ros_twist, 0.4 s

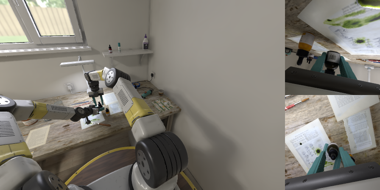R 779 12 97, 0 0 -100, -8 -100 0, 44. L 776 12 51, 69 -51 -50, 60 80 0, 40. Camera -52 -35 663, 77 -34 -54, -40 -92 0

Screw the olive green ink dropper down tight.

right_twist: {linear: {x: 0.000, y: 0.000, z: 0.000}, angular: {x: 0.00, y: 0.00, z: 0.00}}
right_gripper: {position: 0.025}
left_twist: {linear: {x: 0.000, y: 0.000, z: 0.000}, angular: {x: 0.00, y: 0.00, z: 0.00}}
left_gripper: {position: 0.031}
